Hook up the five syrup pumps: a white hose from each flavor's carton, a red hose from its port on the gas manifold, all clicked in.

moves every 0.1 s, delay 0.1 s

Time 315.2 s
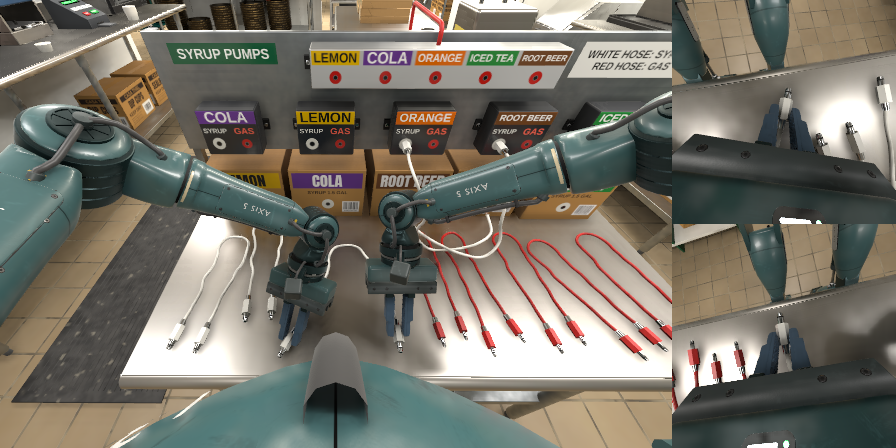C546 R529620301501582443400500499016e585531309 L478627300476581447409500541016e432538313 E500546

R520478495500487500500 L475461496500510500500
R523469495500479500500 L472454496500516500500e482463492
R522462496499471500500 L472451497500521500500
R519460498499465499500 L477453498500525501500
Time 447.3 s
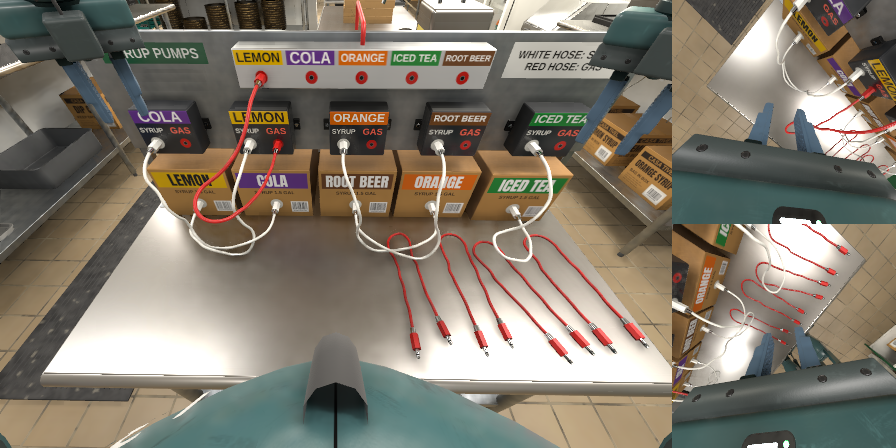C546 R584545329500600500571500429031e621505266 L427543339493599511582500557030e385504274 E500546

L476505475492487494500e483510480
L484504483495491496500
L491502491497495498500
L496501496
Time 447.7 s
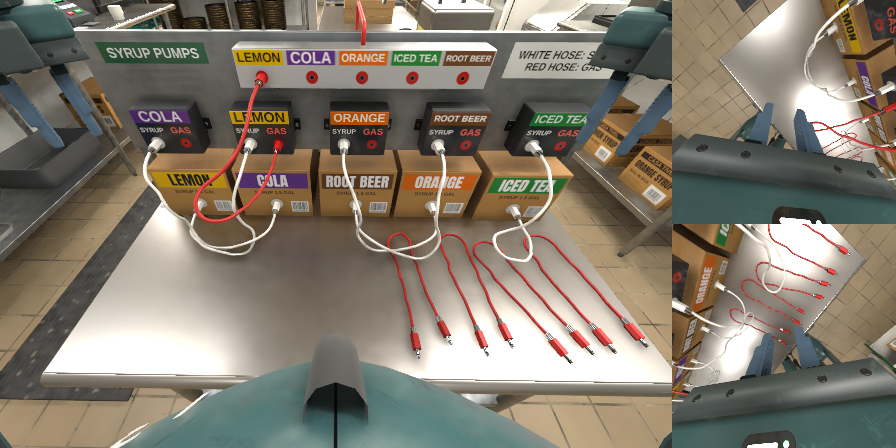C546 R584545329500600500571500429031e621505266 L418545330500600501571500570030e379508268 E500546

hold
L500500500500500500500
hold
B500498500
B500492500
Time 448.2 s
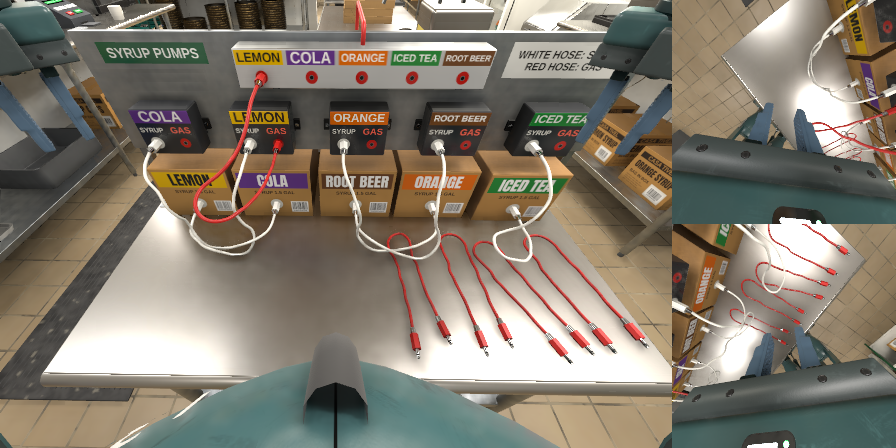C546 R584545329500600500571500429031e621505266 L418545329500600500571500571030e380508267 E500546

B500484500
B499477500
B499472500
B499470500
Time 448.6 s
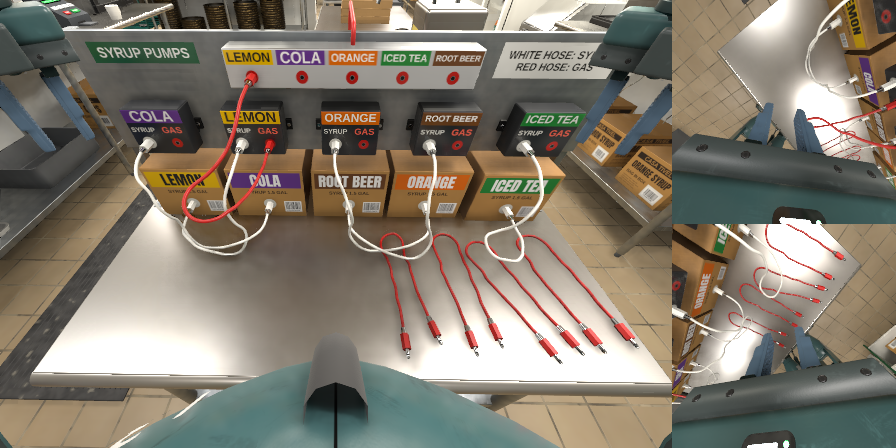C546 R584545329500600500571500429031e623505266 L418545329500600500571500571030e381508267 E500546

B499469500
B500471500
B500475500
B500482500
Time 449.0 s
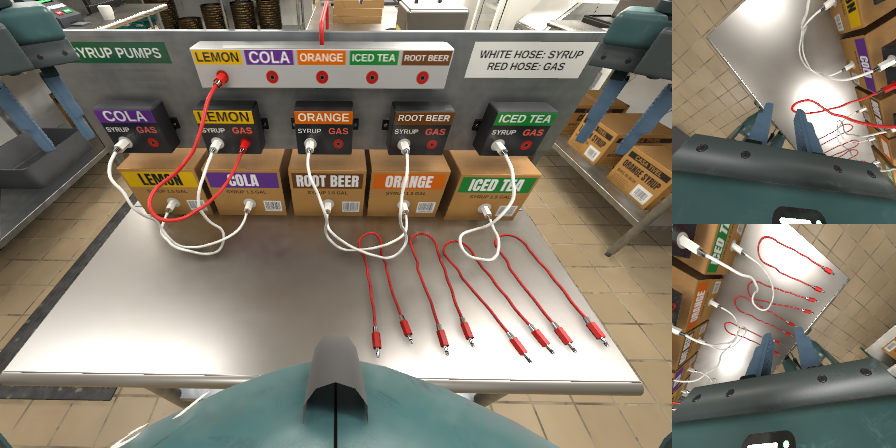C546 R584545329500600500571500429031e622505266 L418545329500600500571500571030e380508268 E500546

B499490500
hold
hold
hold
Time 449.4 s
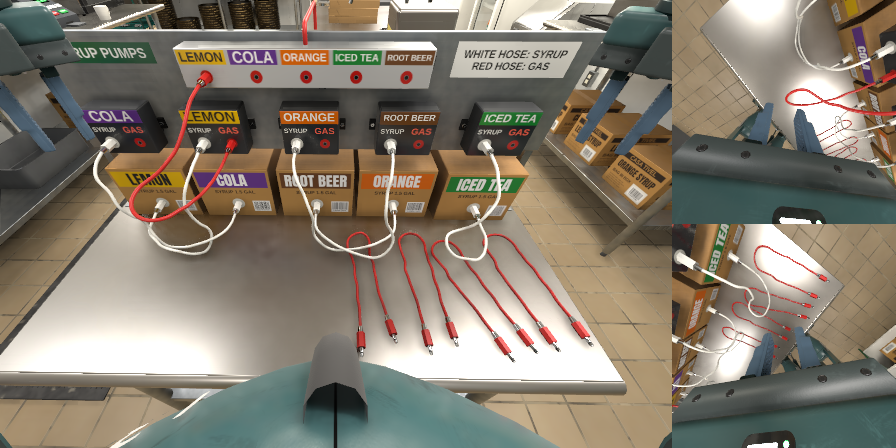C546 R584545329500600500571500429031e621505266 L418545329500600500571500570030e379508268 E500546

hold
hold
L506501498501497501500
L513502495501493501500
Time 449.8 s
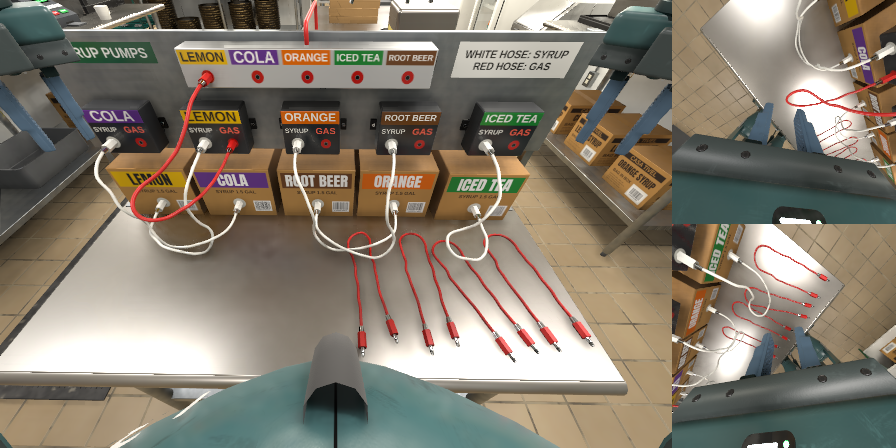C546 R584545329500600500571500429031e621505266 L418545329500600500570500571030e379508267 E500546

L524502490502487502500
L535503485503481504500
L547506481504475506500e516479509
L553508479504471506500e526472514
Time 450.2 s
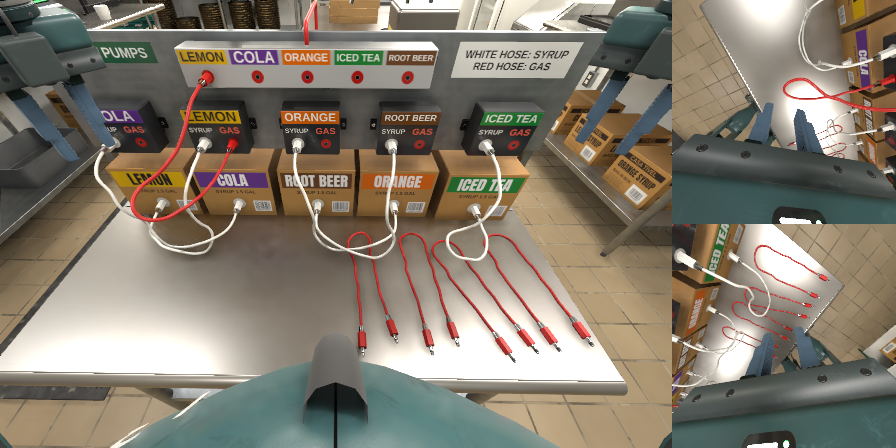C546 R584545329500600500571500429031e621505266 L430546324494600503552500585030e383503270 E500546

L555510478503469507500e535469519
L554512479502469507500e542469522
L546512483501473506500e542474520
L536511487500478504500e536482516
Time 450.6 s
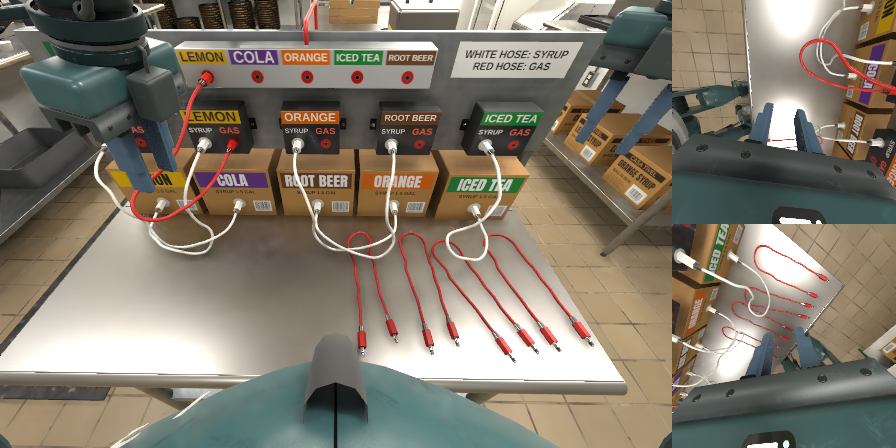C546 R584545329500600500571500429031e621505266 L454551315481598502510500599030e400490278 E500546

L524508492500485502500
L514506495500491502500
L514506495500491502500
L519509494499487502500
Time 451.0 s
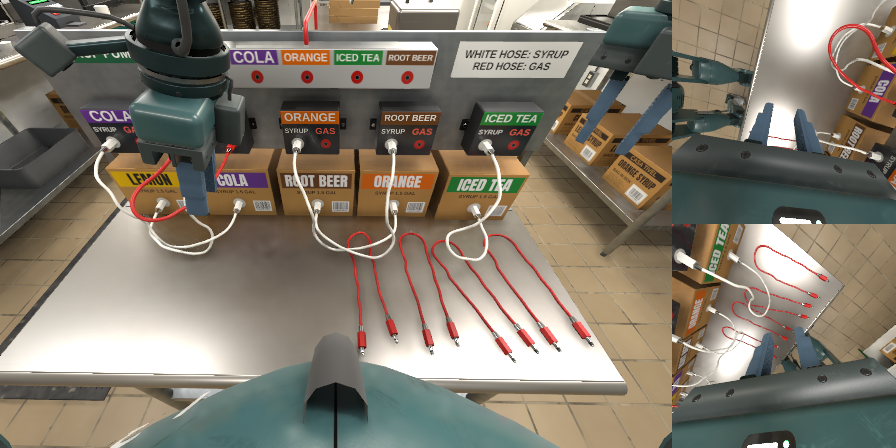C546 R584545329500600500571500429031e621505266 L463554311476597498489499599030e410486282 E500546

L528515492498481504500
L536522489498475506500e548494518
L538525489498474506500e550498518
L535524491497475505500e543505516
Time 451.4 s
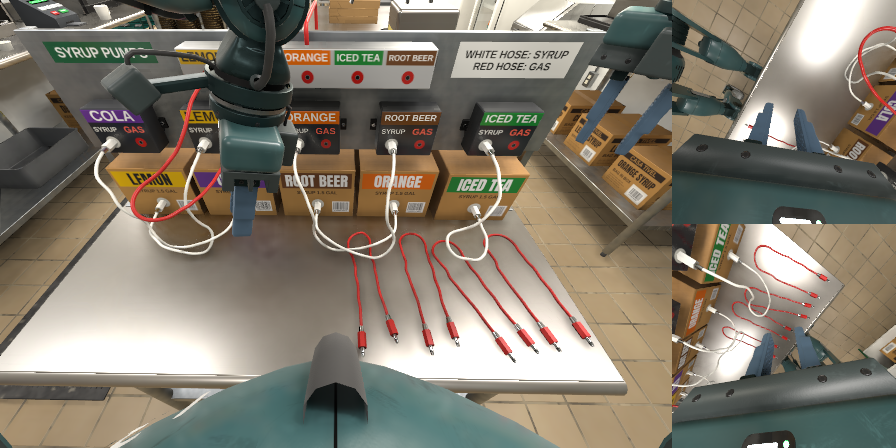C546 R584545329500600500571500429031e621505266 L476562307471595487459500591030e429484290 E500546

L525520494497481504500
L517514496498487502500
L511510497499491501500
L511511498499491501500
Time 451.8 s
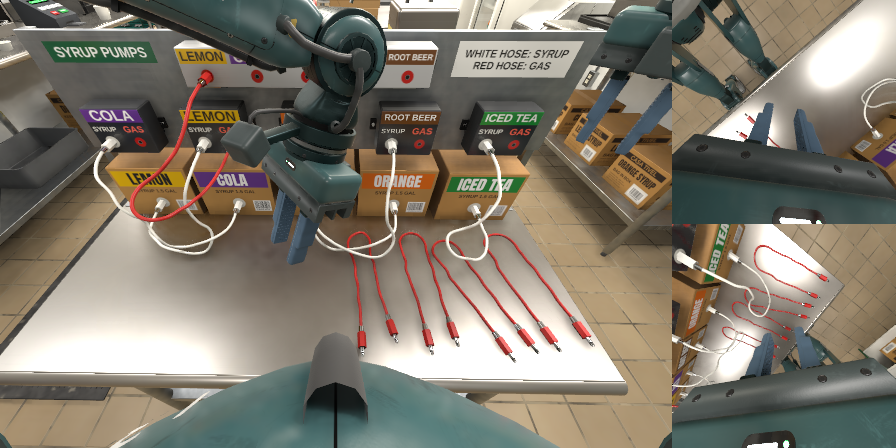C546 R584545329500600500571500429031e621505266 L487569305471593476437500577030e439487294 E500546

L518519497498485502500
L525529496496478504500
L531540496494472504500
L535548497493467504500
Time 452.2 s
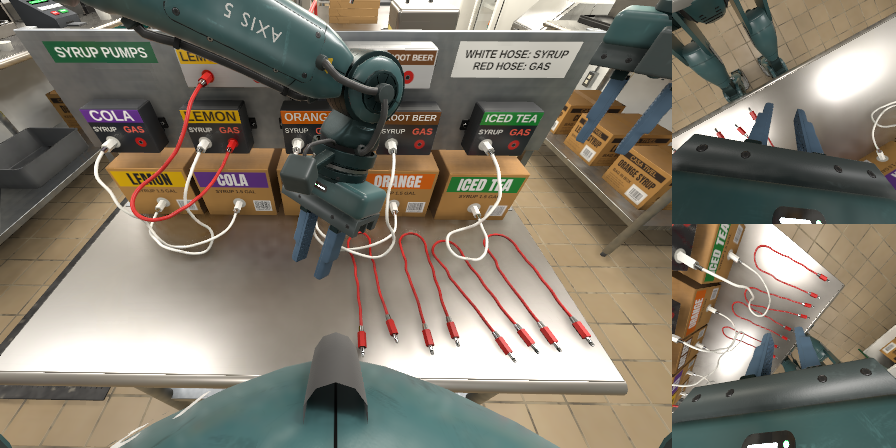C546 R584545329500600500571500429031e621505266 L496579303474590464418500558030e450496301 E500546

L535552499492466503500e519547524
L532554500492468502500e507557525
L524551500494474501500e500555520
L516545500496482500500
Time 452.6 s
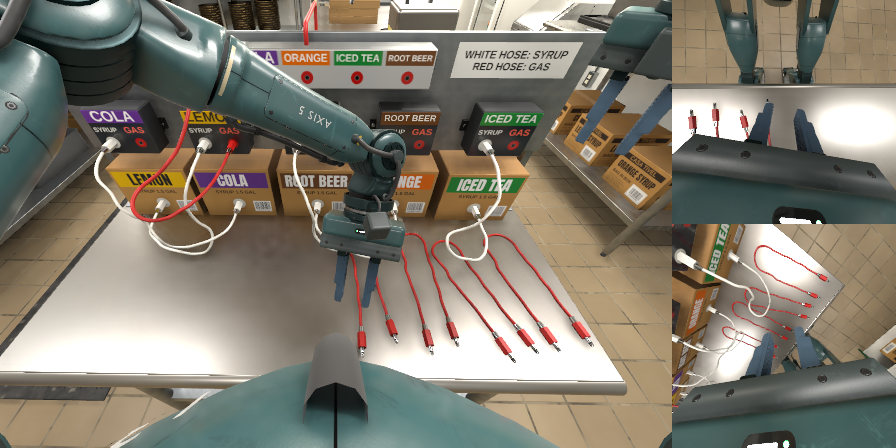C546 R584545329500600500571500429031e621505266 L510602302492583445401499513030e455518310 E500546

L508532501498491499500e499530507
L503520501500497499500e495520504
L500510501e496510502
L500503500e497505501
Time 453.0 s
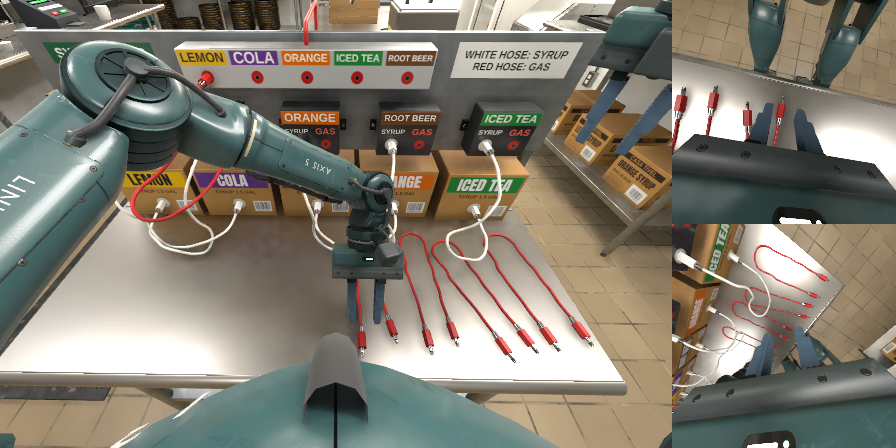C546 R584545329500600500571500429031e621505266 L513614303499582442400500501030e455527312 E500546

Le499500500
hold
hold
L500504500499500500500
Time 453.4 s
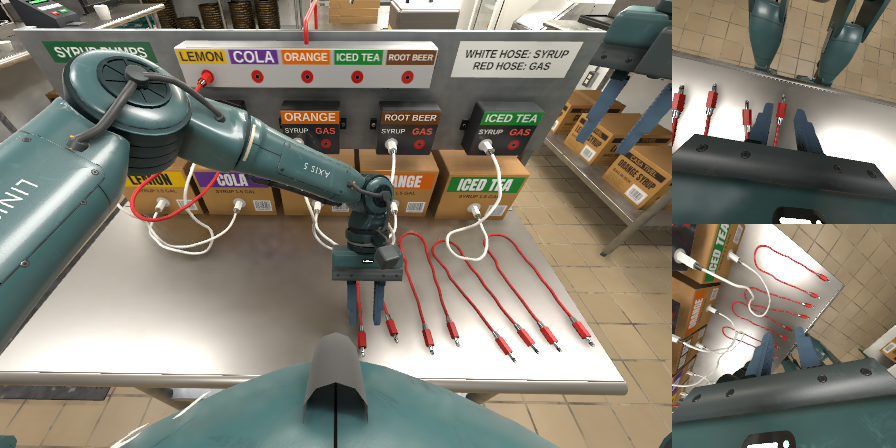C546 R584545329500600500571500429031e621505266 L513615303499582443400500501030e454528312 E500546

L499509500497500500500
L499517499495500500500
Re500500501 L499523498494500500500e501528502
Re500500501 L499523498495499500500e499530501
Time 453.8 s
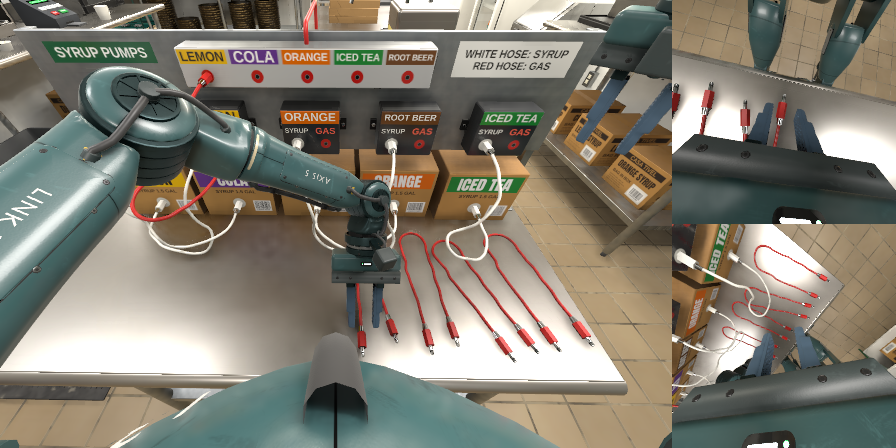C546 R584545329500600500571500429031e621505266 L513620302499579438400500501030e455536313 E500546

L499520499e498523500
L500516498499500500500
L500511498
L500506500
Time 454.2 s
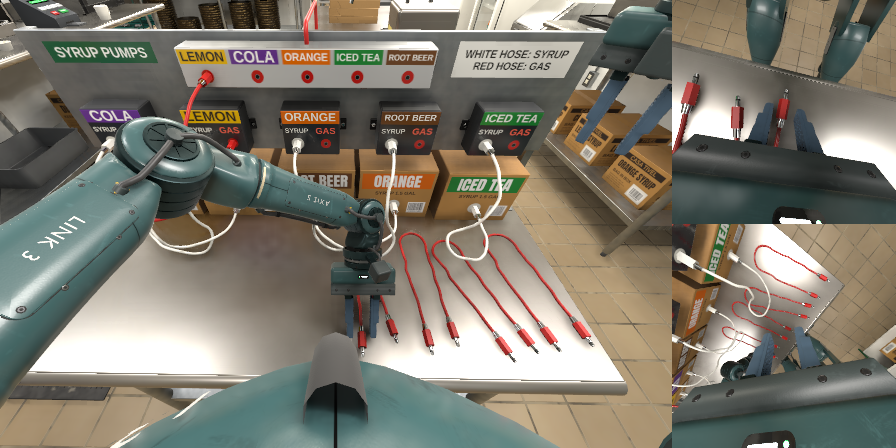C546 R584545329500600500571500429031e621505266 L512627302500576435400500500030e455543313 E500546

hold
L500500500
hold
R499501500 L500500500500500500470
R495503498501502499500
